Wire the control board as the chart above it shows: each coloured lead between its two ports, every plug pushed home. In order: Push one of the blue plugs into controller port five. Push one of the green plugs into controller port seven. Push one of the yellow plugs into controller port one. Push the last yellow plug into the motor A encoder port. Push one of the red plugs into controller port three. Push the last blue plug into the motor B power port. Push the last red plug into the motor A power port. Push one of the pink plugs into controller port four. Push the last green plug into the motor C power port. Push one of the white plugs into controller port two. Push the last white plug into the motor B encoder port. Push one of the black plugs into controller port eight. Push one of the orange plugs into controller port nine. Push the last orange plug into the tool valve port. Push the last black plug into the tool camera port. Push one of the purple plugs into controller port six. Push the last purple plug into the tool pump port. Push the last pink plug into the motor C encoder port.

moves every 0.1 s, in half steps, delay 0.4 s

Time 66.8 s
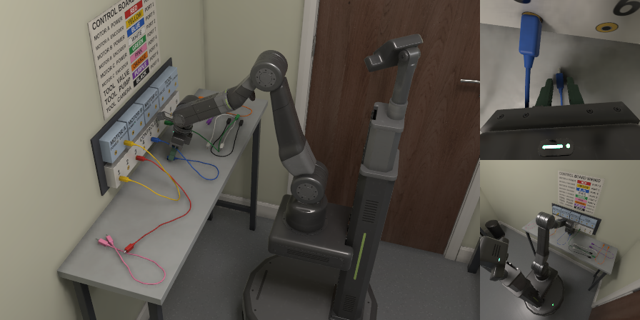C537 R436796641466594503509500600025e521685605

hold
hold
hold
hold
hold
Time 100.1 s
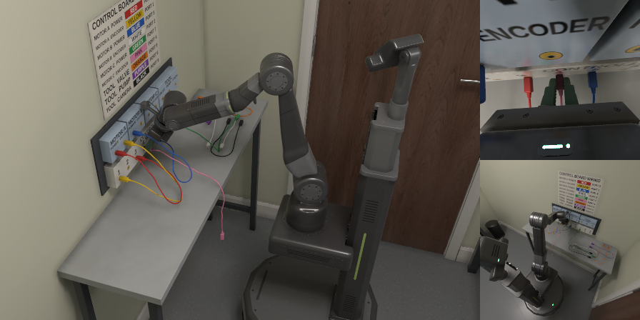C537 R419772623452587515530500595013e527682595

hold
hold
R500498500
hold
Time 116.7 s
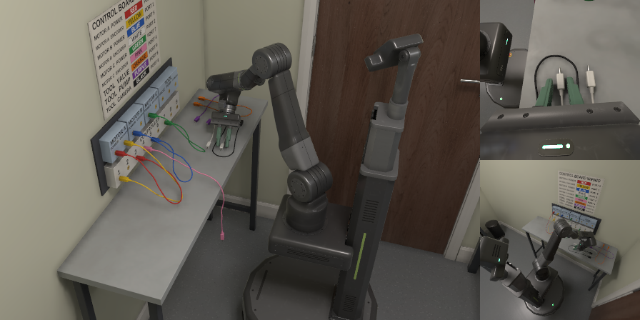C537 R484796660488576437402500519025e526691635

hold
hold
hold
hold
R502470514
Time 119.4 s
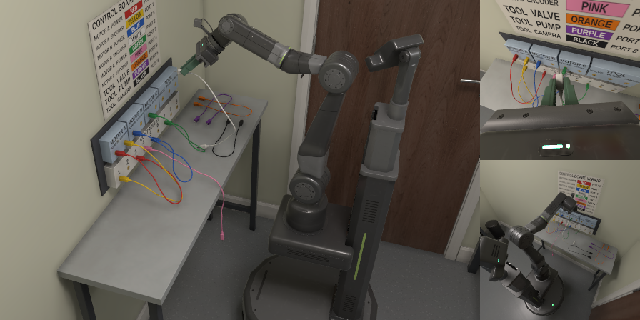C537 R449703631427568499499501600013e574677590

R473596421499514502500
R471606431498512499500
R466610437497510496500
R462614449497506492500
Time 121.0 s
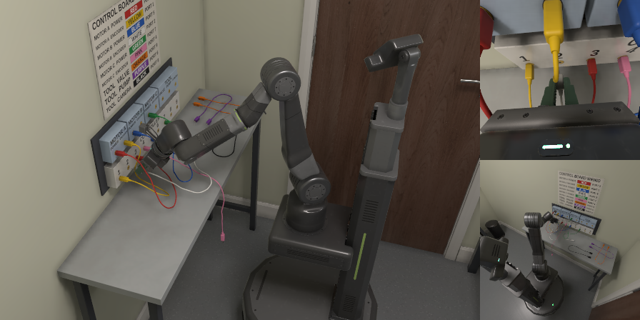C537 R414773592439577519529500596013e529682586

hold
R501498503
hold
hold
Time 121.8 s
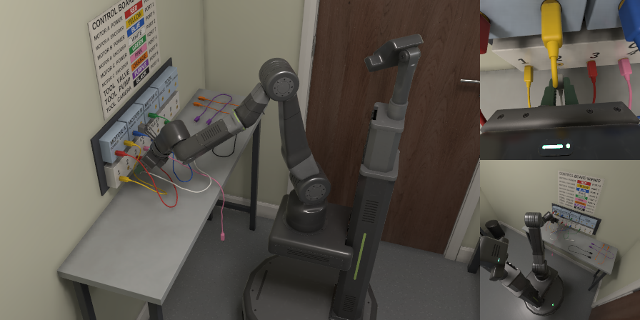C537 R414773593439577519529500596013e529682586

hold
hold
R501498503
R498498504
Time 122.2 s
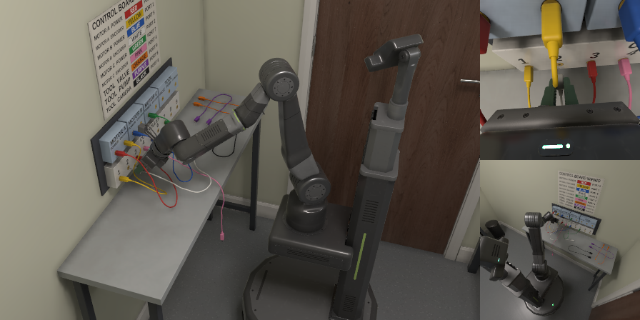C537 R414773593439577519529500596013e529682586

R495498506
R493498506
R491498505
R490498502
R489500504
R488500506
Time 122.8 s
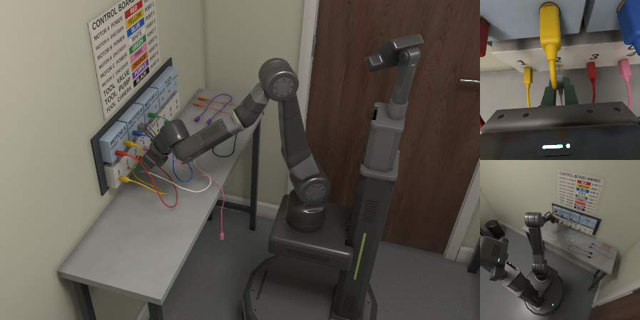C537 R413773594438576519529500596013e528682586

R488500506
R487500505
R486500507
R484500506
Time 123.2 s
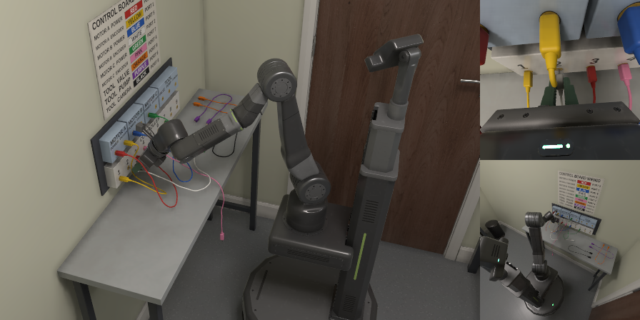C537 R412773594438576519529500596013e527682586

R484500506
R494500504
R499500502
hold
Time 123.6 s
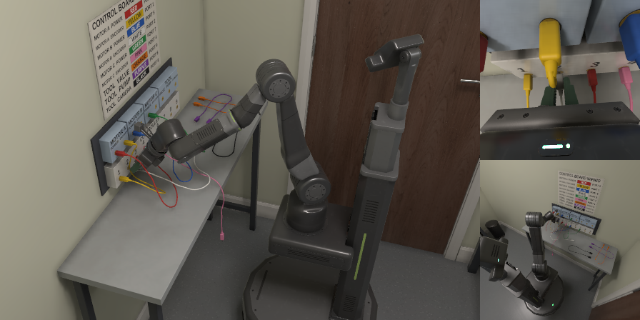C537 R410773594438576519529500596013e525683586

hold
R501500503500500500500
hold
hold
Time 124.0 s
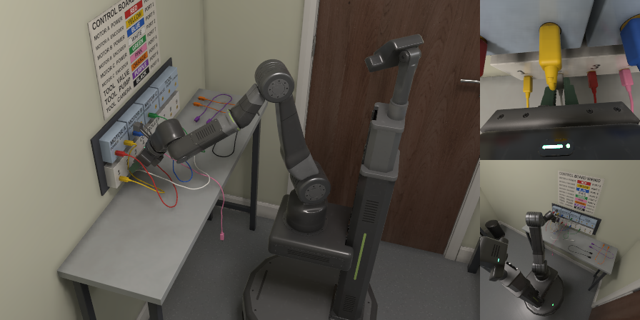C537 R410773594438576519529500596013e525683586

hold
R499498502499500497514
R499498502499500497512
hold
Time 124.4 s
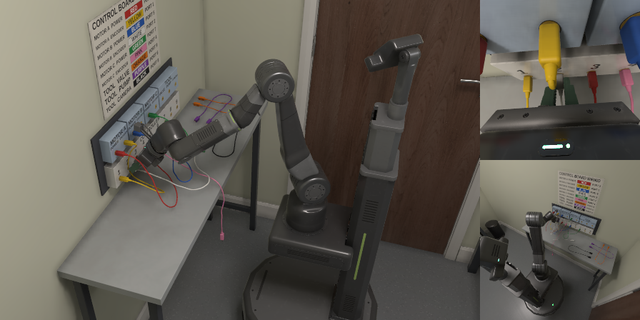C537 R410773595437575519529500596013e525683586

hold
hold
hold
R505490498499502497500
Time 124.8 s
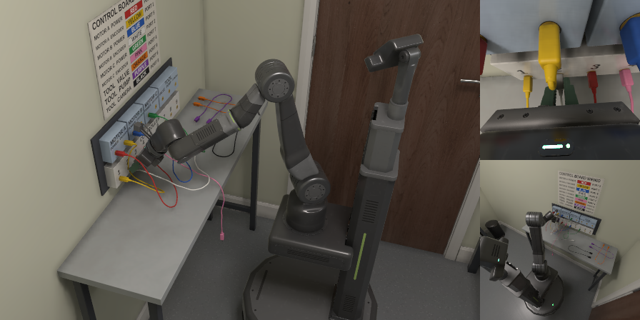C537 R410773595437575519529500596023e525683586

R516464494
R528430491
R542398487
R552386485
R555384486499502497500
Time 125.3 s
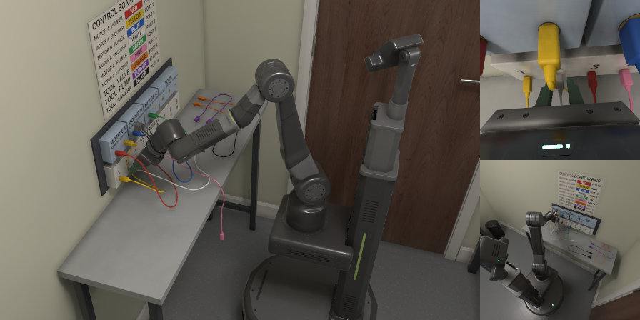C537 R411772594438576519530500595025e528682586

R559396501496510494500
R568424539493528488500
R574454573486546482500
R575480593481556480500
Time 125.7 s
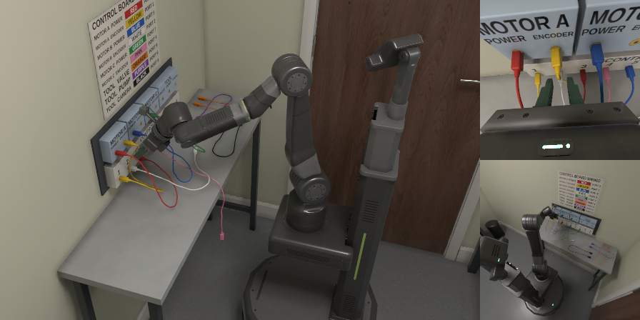C537 R419750592438576519530500595025e545678589

R573496603478560481500
R571504607477562483500
R571508607476562484500
R571510607473562487500
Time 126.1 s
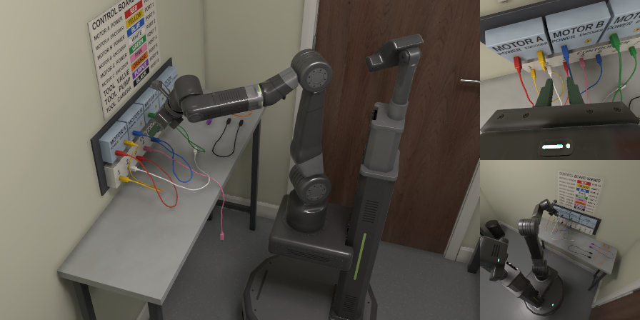C537 R434736602451583526552504585025e554676592

R571514607473562492500
R568526605474560494500
R554548592477550498500
R530584563485530499500
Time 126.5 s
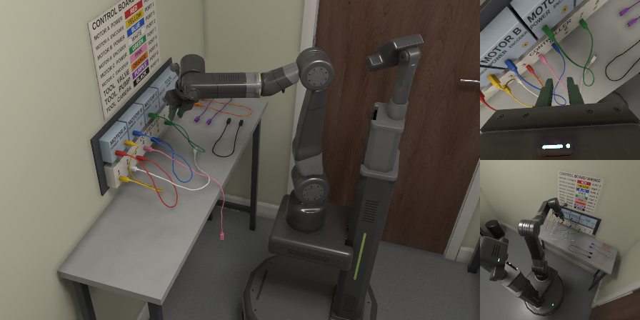C537 R449737624474593527584508553025e555676594

R510612536494514499500
R495626520
R491624514
R493614510
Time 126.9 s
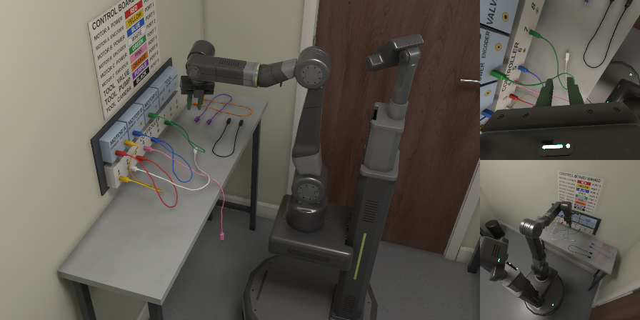C537 R462745645485597517598513515025e552677596

R494596508
R497574507
R497548505
R499520502
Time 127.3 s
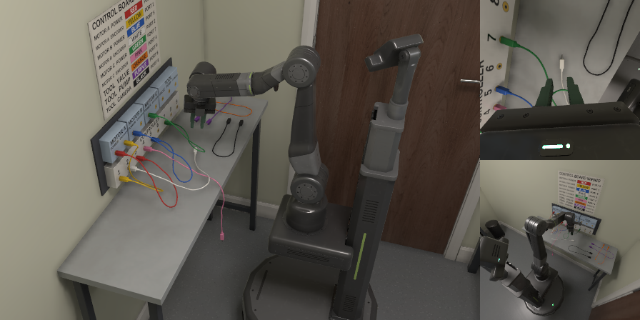C537 R461771649486598515599512512025e542678600

hold
hold
hold
R498524504
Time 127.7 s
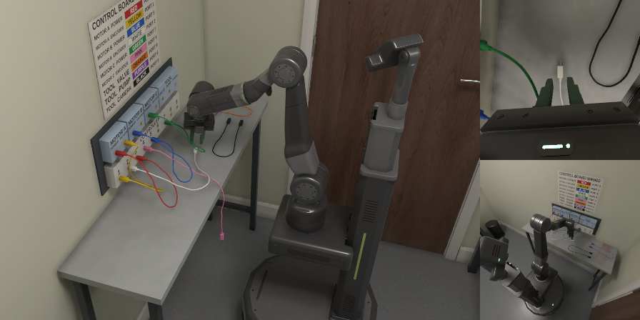C537 R459786650486598516599512512025e536680602

R495548506502498501500
R494552508
R495540506502498501500
R498522504
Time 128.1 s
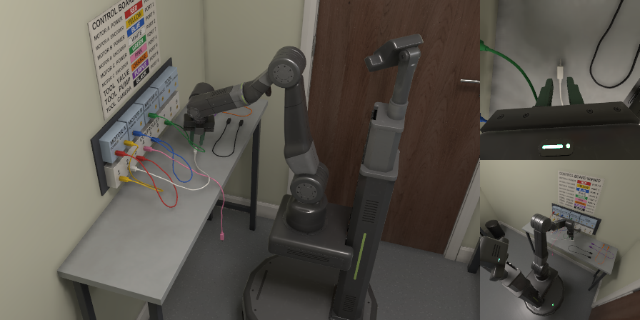C537 R459786650486598516599512512025e534680603

R500506500
hold
hold
hold
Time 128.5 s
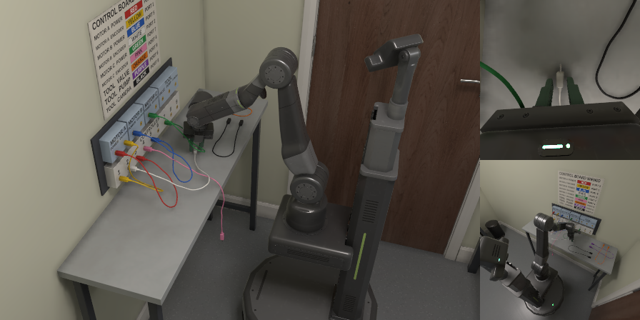C537 R458796652486598516598512513025e529682605

hold
R501500498500500500475
hold
hold
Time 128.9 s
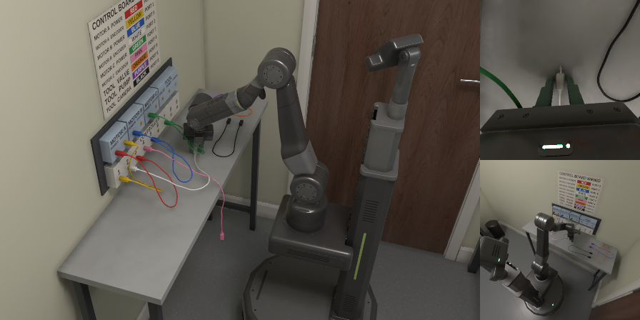C537 R458797652485598517598512513025e528682605

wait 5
R520472500499484497500
R538444498501466494500
R561432493503448493500
R571430485507438490500
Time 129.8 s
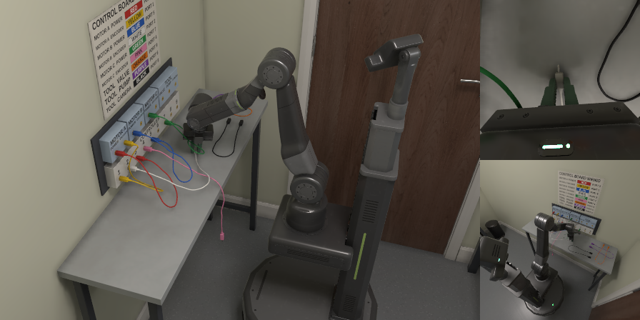C537 R458797652486598517598512513013e528682605

R558410472509438491500
R532388460508442493500
R503380446505448494500
R481384438503452495500
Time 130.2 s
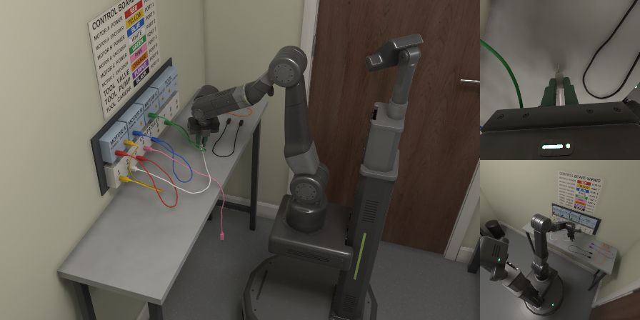C537 R468786651485598514591508542013e545678600

R458392434502458496500
R439402432499464497500
R419420433499468497500
R399438437498470499500
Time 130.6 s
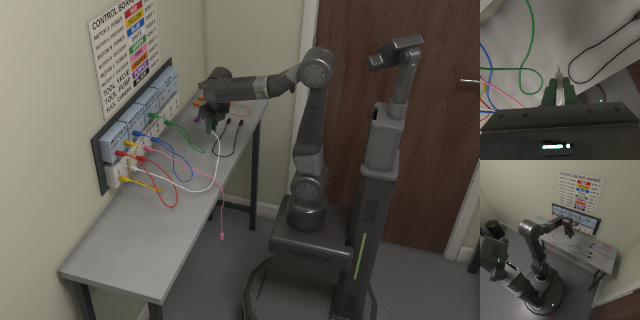C537 R473762642484598513566501575013e561676594

R382460444498474499500
R377482455498480499500
R386516475498486499500
R404542492498492499500
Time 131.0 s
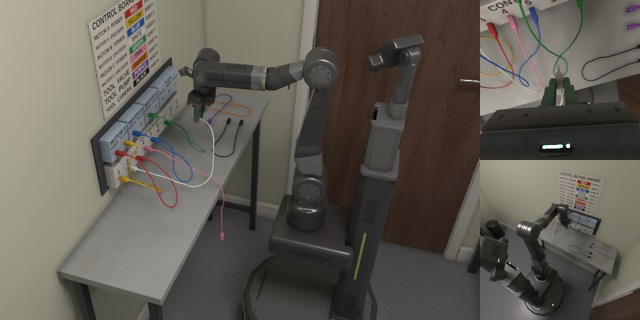C537 R459742627483598509543499590013e554676595

R429544506
R447532513
R473514510
R494504504
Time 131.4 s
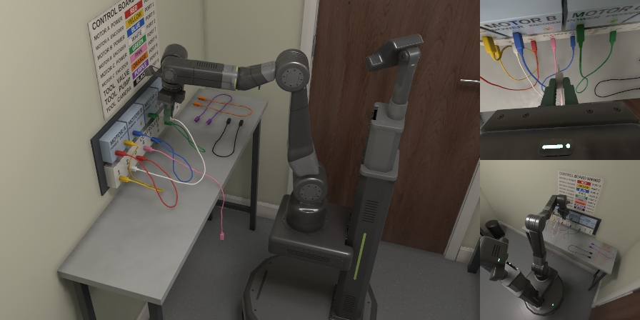C537 R434741620484599506530499595013e531681595

hold
hold
R500500500
R497500501
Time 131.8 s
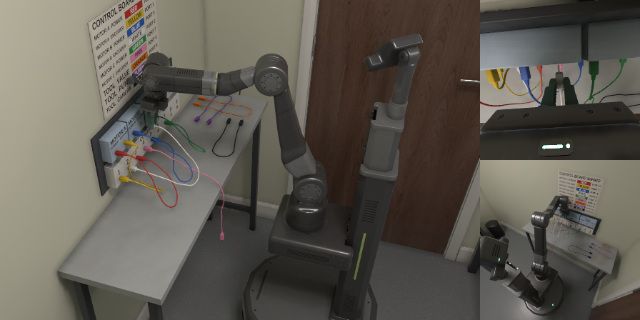C537 R425747621484599505530500595013e524683596

R495498502
R492498503
R492498503
R493500501
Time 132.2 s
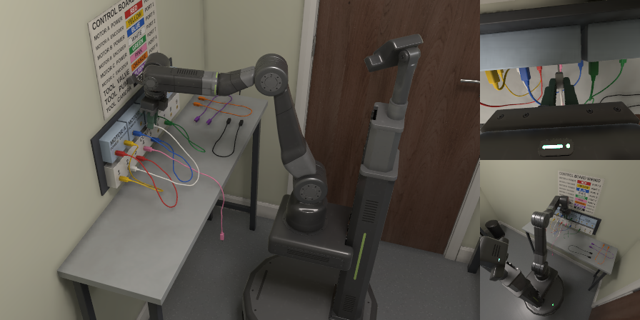C537 R424747621484599505530500595013e523683596

R492498503
R490500502498498499500
R489500504
R489500504
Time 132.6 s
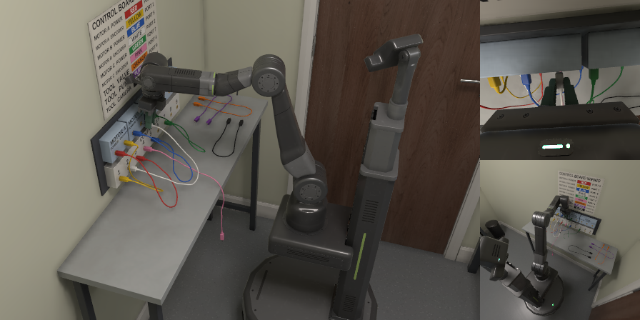C537 R423747622484599505530500595013e521684596

R488500503
R485500504
R488500503501500503500
R495500502
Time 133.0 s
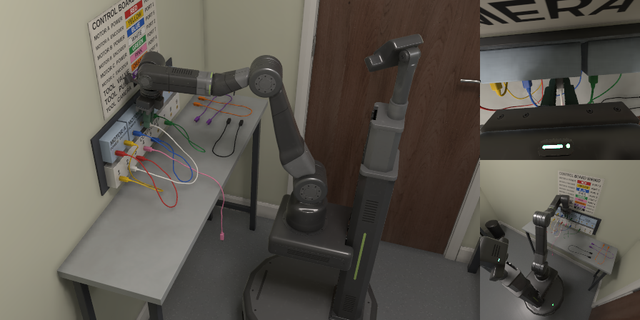C537 R421747622485599504529500596013e519685597

R498500499
R500500500
hold
R500500500
